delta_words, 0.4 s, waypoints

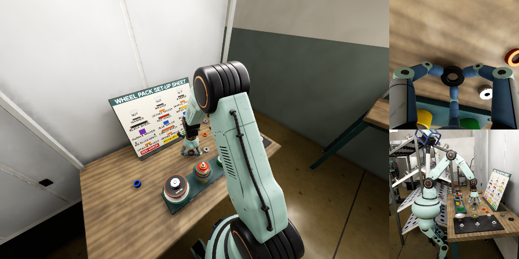R -20 665 482, -1 100 1, 90 0 43, 39, tips 0 -31 133, 23 12 132, -23 13 132. Base. Head -36 44. Camera 1536, 0 69 72, 100 0 0

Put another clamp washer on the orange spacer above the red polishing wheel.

R right 35 up 122 near 93 tipaway 0 close 15t500503499i495498498m506497497 B500500500
